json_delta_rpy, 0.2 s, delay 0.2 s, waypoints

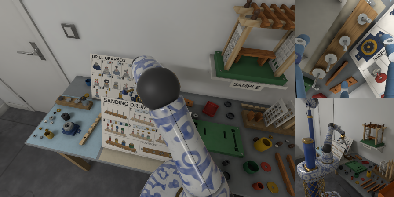R 495 301 141, 0 1 -100, 99 12 0, 142, tips 0 -80 147, 69 40 147, -70 40 147. Base. Camera 15 167 781, 61 13 -78, 20 -98 0

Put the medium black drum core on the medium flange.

{"arm": {"position": {"x": 13.8, "y": -64.8, "z": 48.2}, "rotation": {"roll": -0.4, "pitch": -0.2, "yaw": -6.4}, "grip": 0.77, "thumb": {"thumb_x": 0.0, "thumb_y": 15.7, "thumb_z": 0.0}, "index": {"index_x": -18.1, "index_y": -9.8, "index_z": 0.1}, "middle": {"middle_x": 17.9, "middle_y": -9.7, "middle_z": 0.2}}, "base": {"forward": 0.2, "left": -0.5, "turn_left": 0.0}}
